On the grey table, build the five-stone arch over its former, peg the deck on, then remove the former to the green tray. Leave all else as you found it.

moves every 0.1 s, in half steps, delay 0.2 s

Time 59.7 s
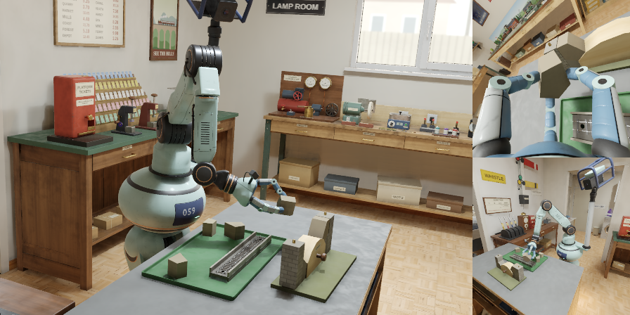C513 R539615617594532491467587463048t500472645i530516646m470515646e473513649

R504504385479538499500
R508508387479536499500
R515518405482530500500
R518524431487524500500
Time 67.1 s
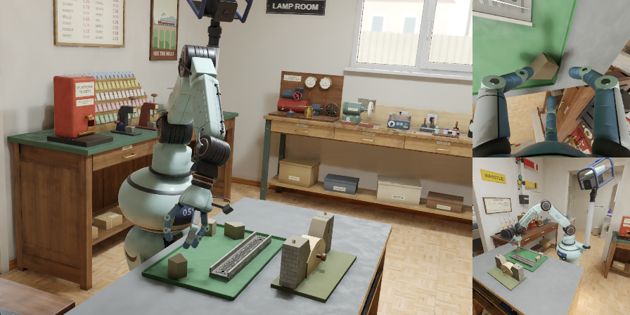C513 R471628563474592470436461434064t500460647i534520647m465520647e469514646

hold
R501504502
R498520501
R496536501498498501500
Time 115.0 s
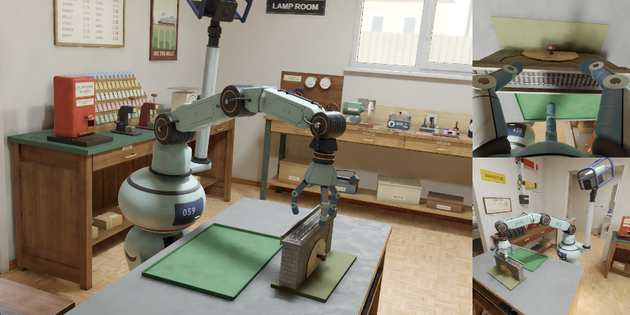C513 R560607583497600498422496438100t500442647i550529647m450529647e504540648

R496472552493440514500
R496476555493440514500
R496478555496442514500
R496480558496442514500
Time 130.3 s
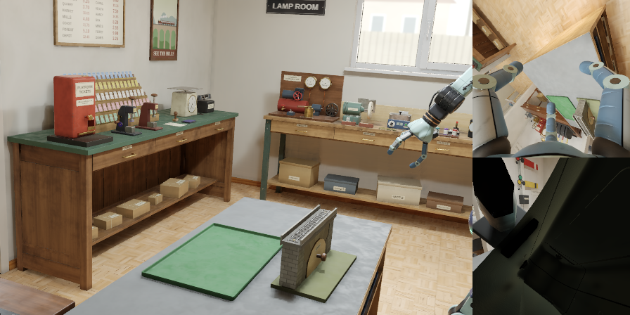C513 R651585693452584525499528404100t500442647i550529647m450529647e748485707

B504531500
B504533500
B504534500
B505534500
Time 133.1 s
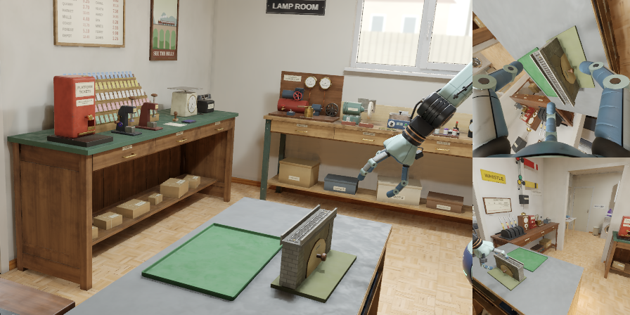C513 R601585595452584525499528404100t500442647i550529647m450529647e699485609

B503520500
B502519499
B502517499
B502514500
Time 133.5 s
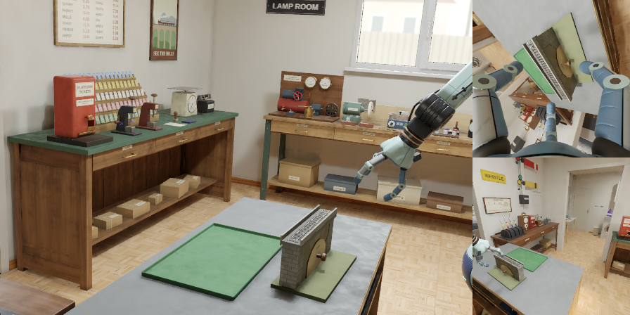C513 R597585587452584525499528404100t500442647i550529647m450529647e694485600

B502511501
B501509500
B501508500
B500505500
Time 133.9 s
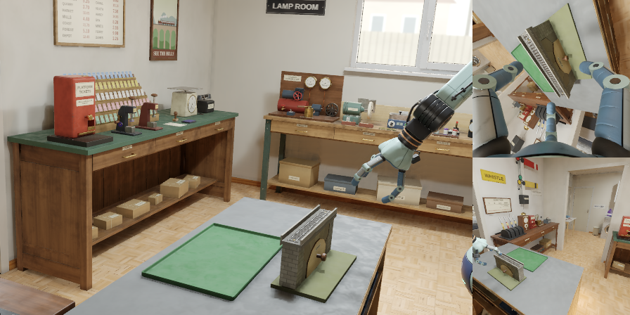C513 R594585581452584525499528404100t500442647i550529647m450529647e691485594

hold
hold
hold
hold
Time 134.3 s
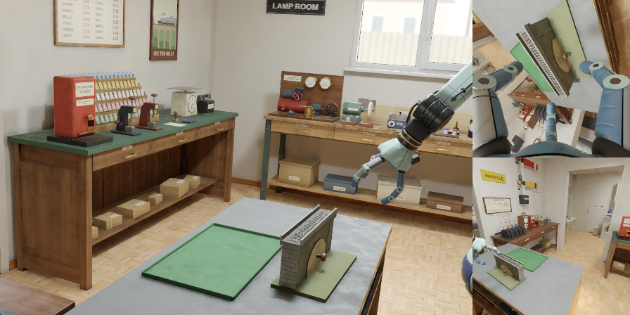C513 R593585580452584525499528404100t500442647i550529647m450529647e690485592

hold
hold
hold
R496490498498500507500t500507500i494497500m506497500
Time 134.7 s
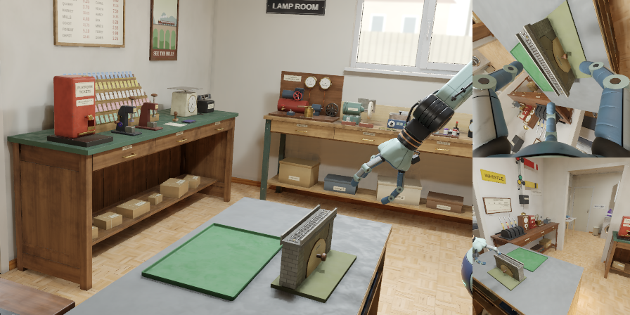C513 R593585580452584525499528404100t500442647i550529647m450529647e690485592

R491488495499500514500t500511500i490495500m510494500
R481522490500498510500t500511500i490494500m510494500
R470562486501498504500t500507500i490494500m510494500
R463584487503498500500t500511500i490494500m510494500
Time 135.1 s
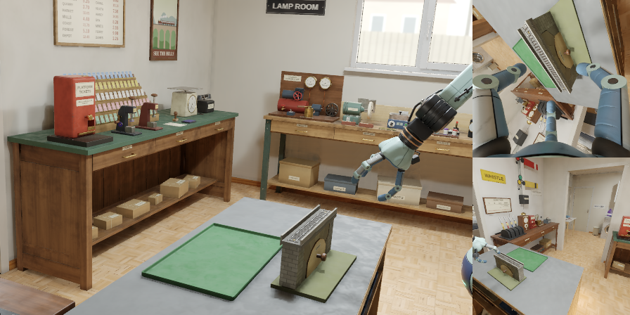C513 R592584579446581525498528404085t500450647i544526647m456525647e692484593

R464594488503498497500t500511500i490494500m511494500
R468594490501500494500t500512500i489494500m511494500
R469592494t500512500i489494500m511494500
R466594497499500496500t500512500i489494500m511494500
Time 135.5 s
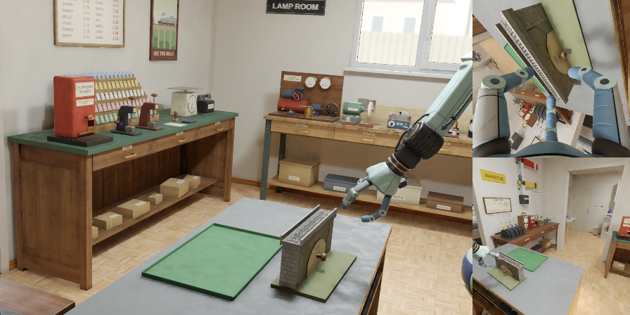C513 R584602576447581526499530404059t500462647i533519647m468519647e675489586

R466592500498502494500t500503500i496498499m504498499
R466584502496502495500t500506498i491495497m509495497
R471570506497504497500t500502499i497498499m503498499
R481544505t500507499i493495498m507496498
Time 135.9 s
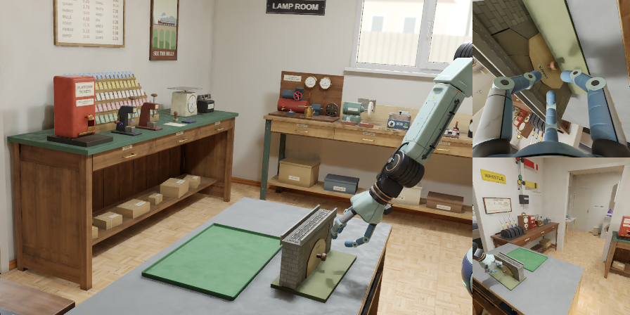C513 R577623575451583525499529404037t500473647i523513647m478513647e656498580

R491516502t500501501i501500501m499501501
R498502501t500501500i498498500m502499500
Rt500499501i503502502m497502502
Rm498501501
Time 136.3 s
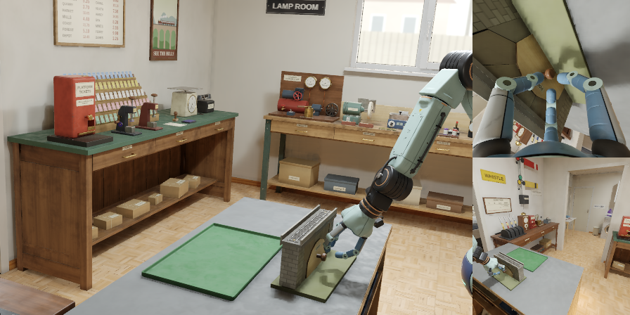C513 R573631576452584525498528404027t500478646i518510645m482511645e647505578

Ri502502501
R498504501i501501500
R491516505497500500500
R485526510
R483528511
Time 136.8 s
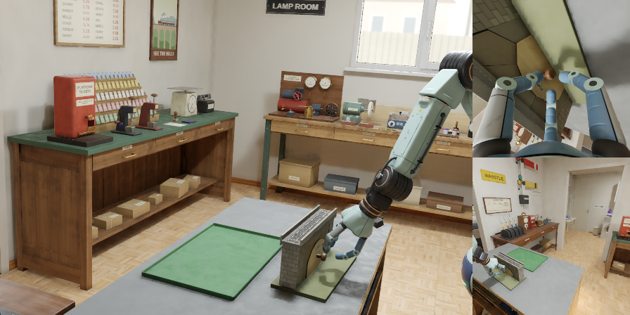C513 R573631577452584525498527404030t500477647i520512647m480512647e646505578

R485526507t500505500i496497500m504497500
R487522506
R489520506t500505500i496497500m504497500
Rt500503499i496498499m504498499
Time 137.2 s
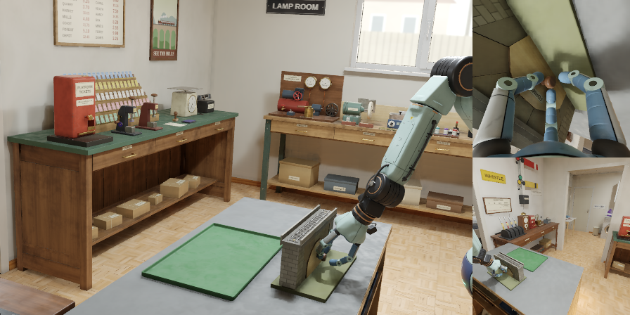C513 R569637578452584524498527404029t500478647i520511647m480511647e641509578

R498504501t500506497i492496496m508496496
R500500500t500501500i499500500m501500500
Rt500499501
Rt500498501i502501501
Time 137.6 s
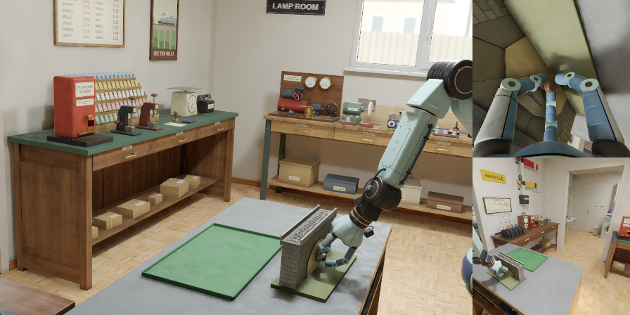C513 R568639579452584524498527404016t500484645i513507645m485508646e639512578

Rt500502499i497498499m505497498
R502500499t500499500i501500500m501500500
R507500496499500498500
R518498493t500499501
R525498490
R528498487
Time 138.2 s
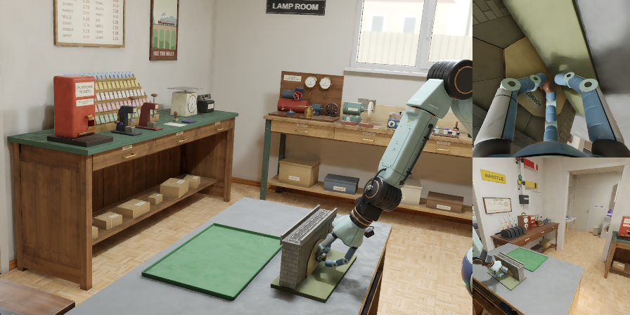C513 R568639579452585524498526404019t500482646i514508646m484509647e639511578

R527498486m502497498
R527500486m501498499
R527502486500500500500
R528500484
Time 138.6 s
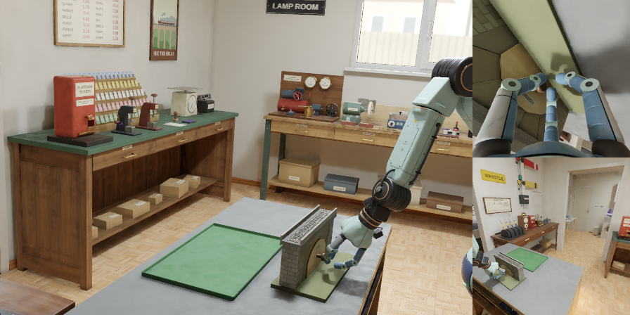C513 R574639577452585524498526403020t500482647i515508646m485510647e642509577

R530500486
R528500487
R528500484
R527500486
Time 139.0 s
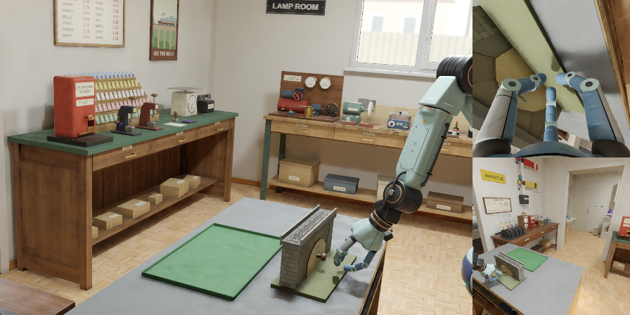C513 R580639573452585524498526403019t500482647i515508646m485508646e644508575

R520502489
R511502494
hold
hold
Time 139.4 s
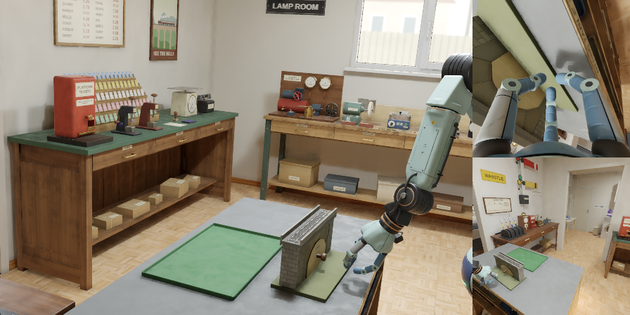C513 R586639570452585524498526403019t500482647i515508646m485508646e646507572

hold
R485472507500500503500t500494499i505503500m494503500
R466448518
R446452529t500495500
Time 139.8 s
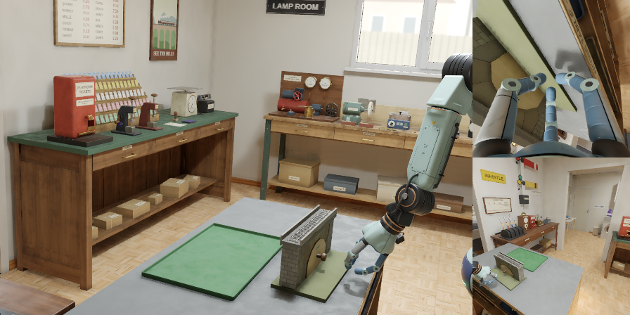C513 R586639570452585524498526403019t500482647i515508646m485508646e646507572

R436470532502500499500
R453490521
R481502508502500499500
hold
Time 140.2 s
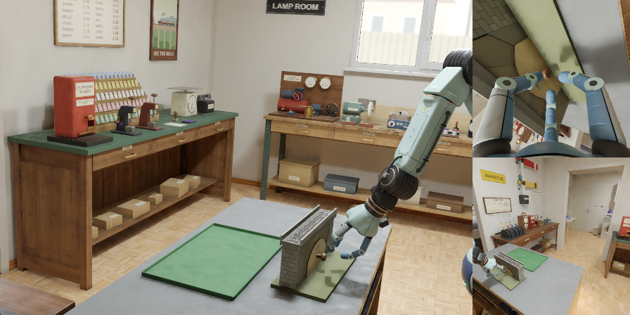C513 R575630576452584524498526404031t500476647i520511646m480511646e648504578

hold
hold
hold
hold
R500500500
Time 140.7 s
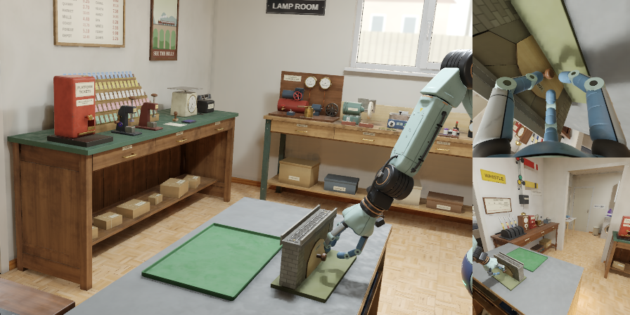C513 R574630576452584524498527404031t500476647i520511646m479511646e647505578

hold
R498502501
R491514505
R482526507500502500500
R479530507
R482528507t500505500i496498501m504498501
R485524507t500506500
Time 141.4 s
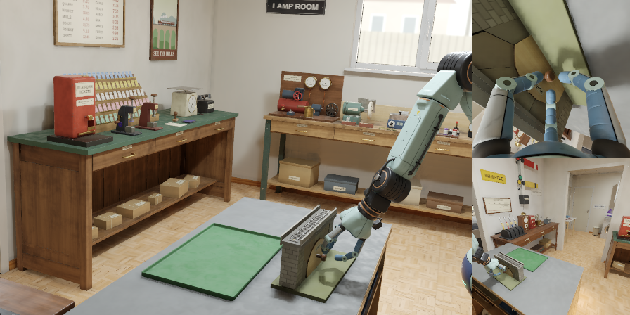C513 R572632577452584525498527404031t500476647i520511646m479511646e644507578

R489520506t500506500i496498500m504498500
R495512504m503499499
R498504501t500505497i493496496m507496496
Rt500510494i486492492m514492492
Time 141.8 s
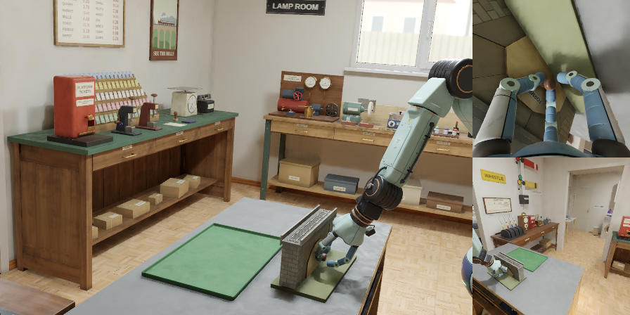C513 R568639579453584525497527404023t500481647i517510647m483510647e640511578

Rt500512493i484491491m516491491
Rt500515492i484491490m519489488
Rt500518490i480489487m523487485
Ri480489486m523487484
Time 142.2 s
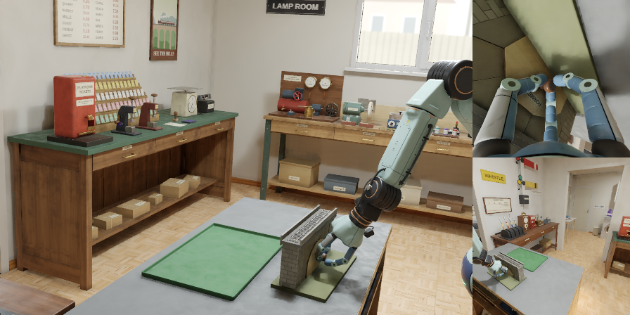C513 R568639579453584525497527404014t500484645i511506644m486508645e639512578

R506498498t500516491i482490488m520489486
R511496494t500511494i488493493m514492491
R512496493t500512494m515492491
R513498494t500511495i489493494m514493492
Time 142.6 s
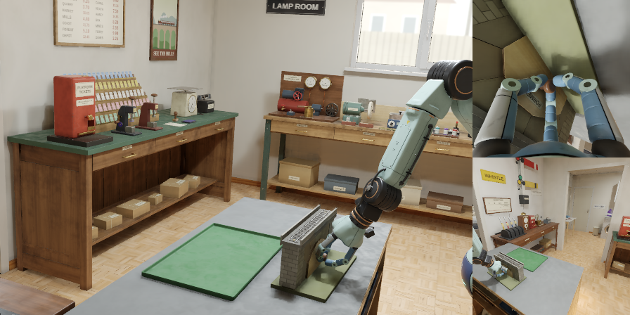C513 R568640579453585525498527404012t500485645i511506643m487507645e639512578

R513498494t500514493i486492492m517491490
R511498494t500512494i489493494m514493492
R506498495t500511494i489494494
R503498497
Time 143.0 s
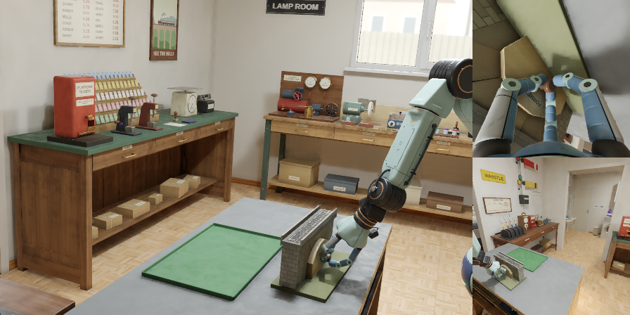C513 R571639577453585525497527404012t500485645i511506643m487507645e640511577

Ri490494494m513493492
hold
hold
Ri488492493m513493492
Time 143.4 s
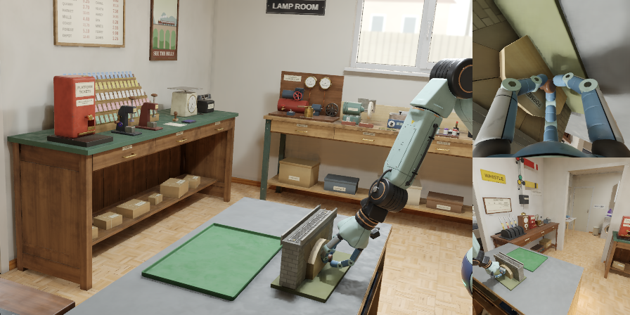C513 R571639577453584525497527404013t500485645i511506644m487507645e641511577

Rt500506498i489494494m510494494
R507496496t500506498i488494494m510493494
R515496493t500504499i491496495m507495496
R522496489t500504498
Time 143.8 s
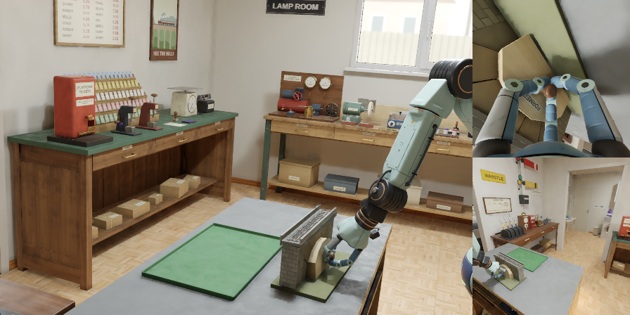C513 R571640577453584525497527404001t500491642i507503642m493504642e640511577

R527496486t500505498i494497497m508496496
R533496483t500503499i497499499m505498498
R533494483t500502500i500501501m505498498
R527498486t500498502i503503503m499501501
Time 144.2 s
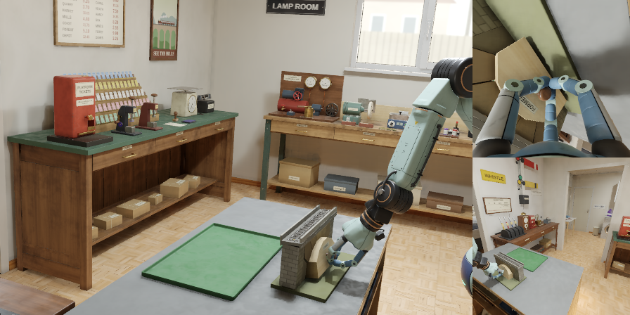C513 R575640575453585525498527404000t500491643i505502641m493504643e641510576

R524502488t500494503i508505504m494504503
R524502488i507505504
R525500487
R521500488
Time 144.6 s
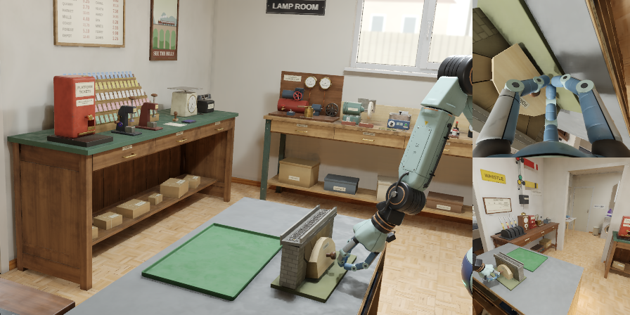C513 R581639572452584525497527404007t500487646i510505645m490506645e644508574

R515500493
hold
R502500499
hold
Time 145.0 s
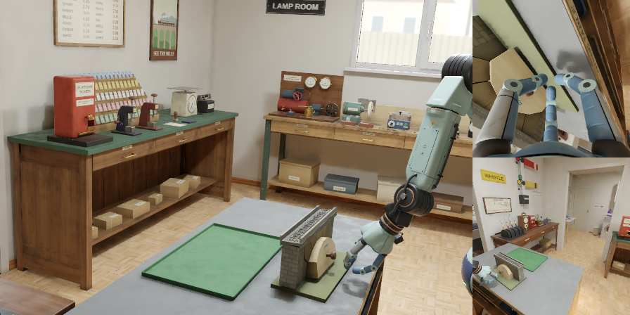C513 R585639570452584525497527404014t500485647i513508647m487507646e646507572

hold
Rt500499500i501500500m499501500
R497490503503500497500t500494500i505503500m495503500
R494480502505502496500
R490472503505502493500t500496500
R487468506504502489500
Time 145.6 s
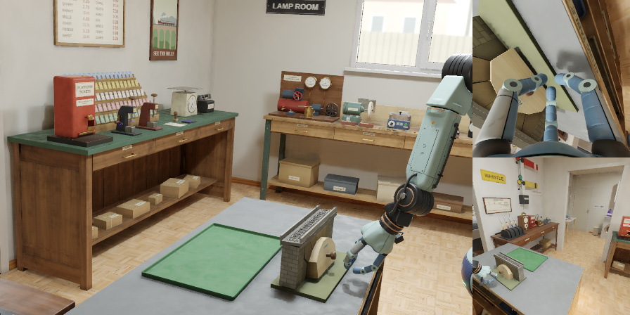C513 R585638570453584526498528404017t500483647i514508647m486508646e646507572

R484468508503502487500
R480470511499504486500
R480472511496504485500
R480476511493502485500
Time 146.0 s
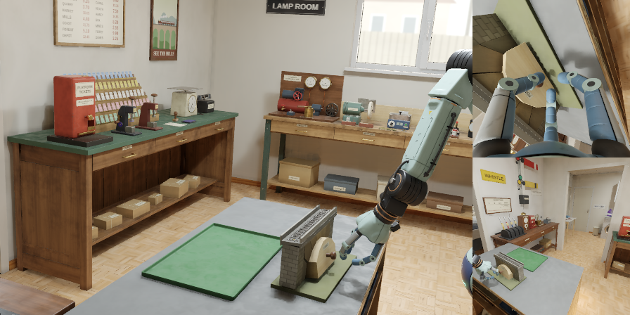C513 R583632571460587529498531405026t500479647i518511647m482510646e649504574

R480480511490502485500
R480482511487502485500
R482488510483500486500
R482494510481498487500
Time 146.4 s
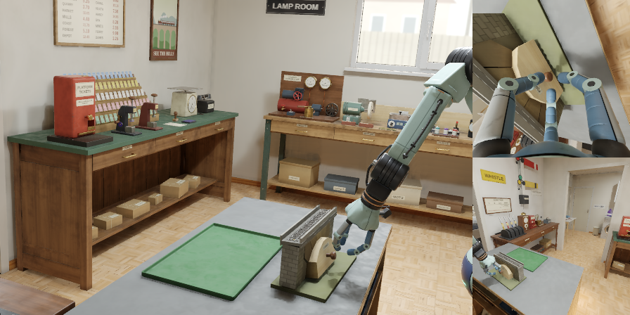C513 R579627573471592525499526403026t500479647i518511647m482510646e650503578

R486502509484498487500
R491506505488500492500
R496506501493500495500
hold
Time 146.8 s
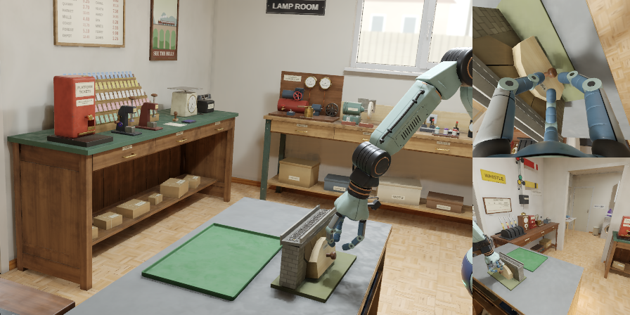C513 R576625575481597513502514401026t500479647i518511647m482510646e648503583

hold
hold
R498516501
R496530501498500501500
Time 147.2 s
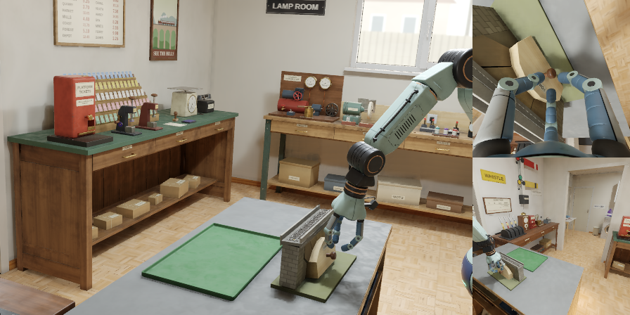C513 R575626575483598510502510401026t500479647i518511647m482510646e647504584

R496530501
R497526503t500504500i496498500m504498500
R496520501t500507497i491495496m508495497
R496518501t500504500i497498500m503498500
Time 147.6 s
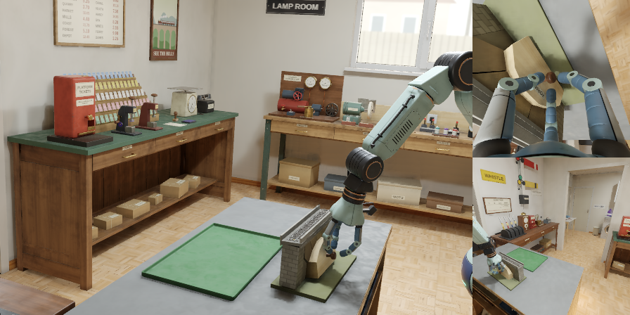C513 R575631575482598509502510401026t500479647i518511647m482510646e644507583

R498512501t500508497i490494495m509495496
Rt500513494i484490491m515491491
Rt500498501i502501501m498500501
Ri507504504m494503503
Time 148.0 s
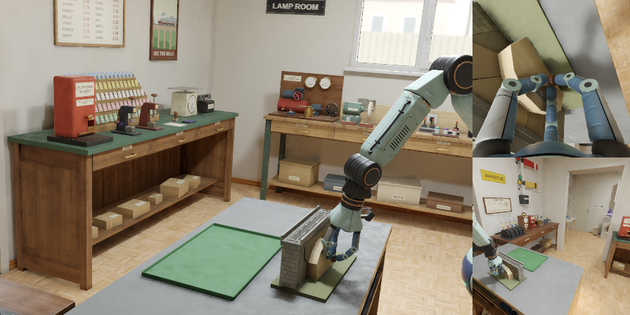C513 R574635575482598509502510401013t500485646i512507645m488508645e641509583

Ri510506505m491505505
Ri504503502m495503503
hold
Rt500495500i503502499m495502500
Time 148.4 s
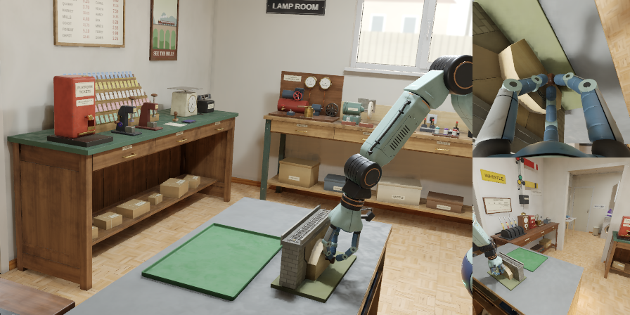C513 R574635576482598509502510401015t500484646i514508646m487508646e641509583

Ri503502500m494502500
hold
Rt500499500m496501500
Rm497501500
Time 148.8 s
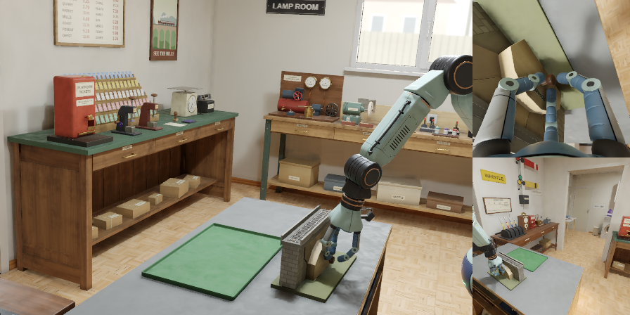C513 R574635575482598509502510401025t500479647i517510647m482511647e641509583

R500502500503502503500
R500506500505502506500m498500500
R501508502508500509500
R501508502506500511500m499499500
R500508500506502511500
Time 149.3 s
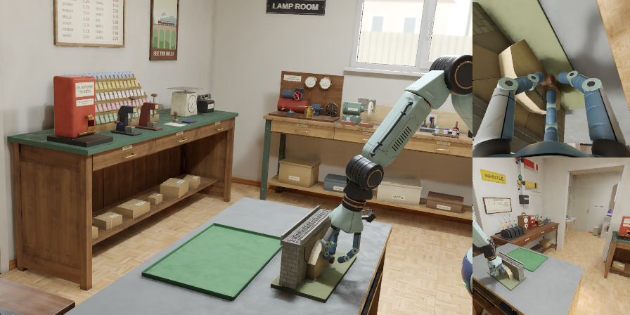C513 R574635575480597511501512401027t500479647i518511647m481512647e642509582

R500508500505502509500t500505500i496497500m503497500
R500508500504500507500m504498500
R498508501m504498500
R497504500501500502500t500501500i499499499m502499500
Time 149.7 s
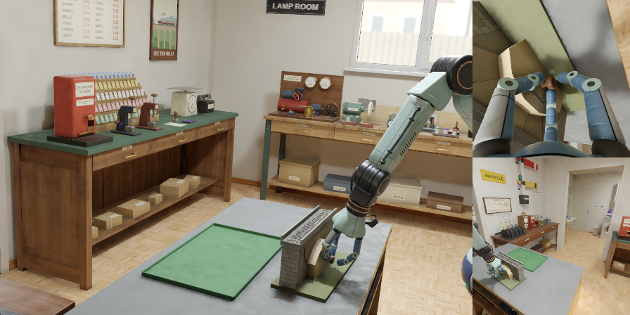C513 R574637576473595516499516401026t500480647i518510647m481511646e642509581

Rt500504498i495497497m505497497
Rt500505498i493496497m506496497
Rt500504498i495497498m505497498
Rt500505498i496498498m505497498
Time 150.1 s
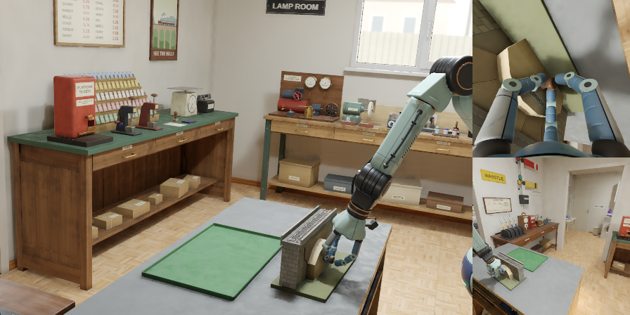C513 R574638576471594517499517402018t500483647i514508646m484509646e641509580

Ri495498498m506496497
Rt500506498i495497498m507496497
Rt500505498m506496497
R503500500t500506497i494496497m508495496
R506502498t500509496i491495495m511494495
R510502497
R512502495t500509495i490494494m512493494
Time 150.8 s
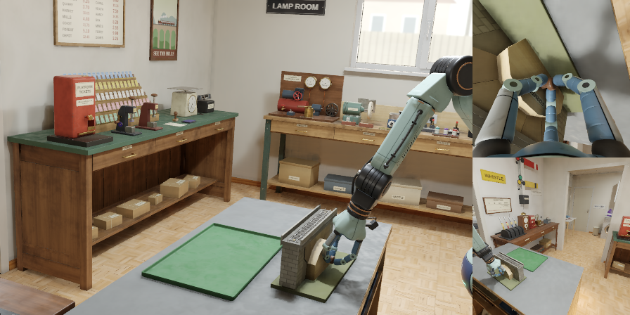C513 R574638576471594517499517402014t500485646i511506645m485509646e641509580

R513502494t500511495i489493493m513492493
R515502493t500512494i488493492m514492492
R518502493t500513494i487492492m516491491
R519502492t500513493
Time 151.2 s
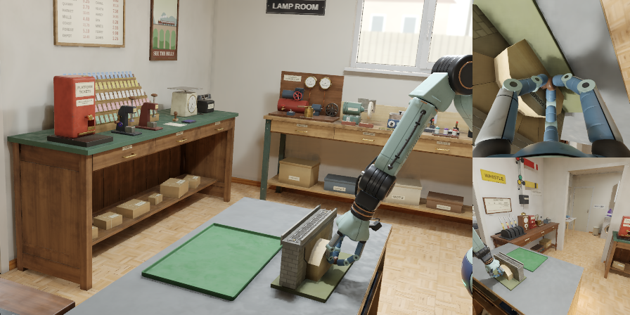C513 R576638575470594517499517402013t500485646i510505645m485508646e642508580

R519502492i487492492m516490490
R515502493
R509502495
Rt500511494i489493493m514492492
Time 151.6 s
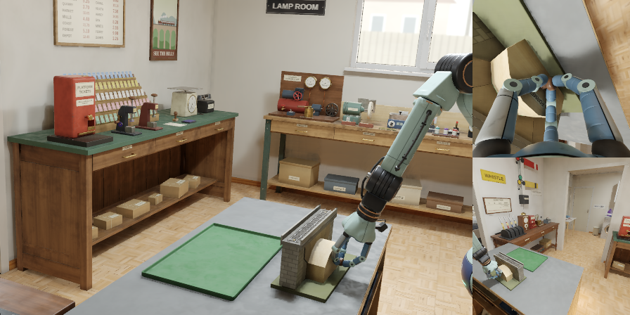C513 R580638573470594517499518402012t500485646i510505644m485508646e644507579

Rt500509496i491495495m512494494
Ri491494495
Rt500512494i489493493m514493492
R504500499t500514493i486491491m517491490
R512500495500498500500t500515492i485491490m518491489
R518500490500496500500t500512494i488493493m515492492
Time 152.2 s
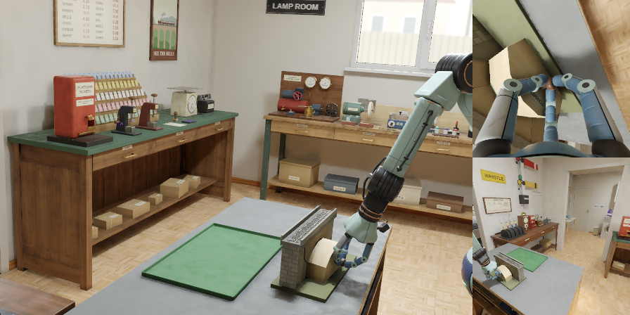C513 R580638573470594517499518402013t500485646i510505644m485508646e644507579

R523500487500494500500t500509496i491494495m512494494
R524500488500494500500
R518500490
R511500494i491494495m511495494
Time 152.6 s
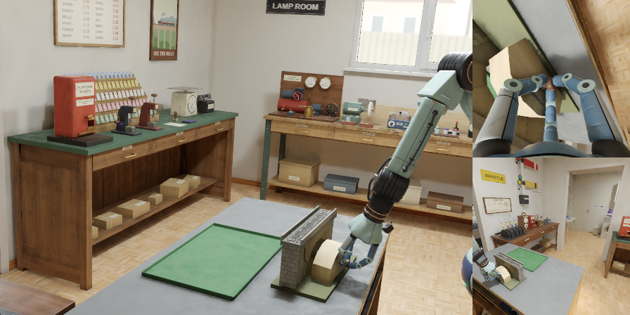C513 R584638571470594516502518402012t500486646i510506644m485508646e646506578

hold
hold
Rt499508496i492495496m510495495
Rt500504498i496497498m505498498
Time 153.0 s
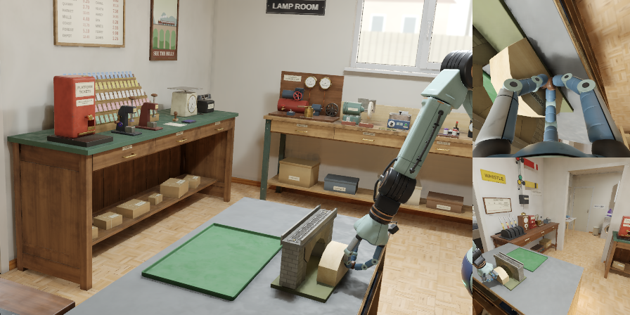C513 R587638570470594516503518402013t500485646i510505645m485508646e647505577

Rt500499500i501500500m499500500
Rt500498500i502501500m498501500
Rt500497500i503502500m497502500
hold
Rt500498500
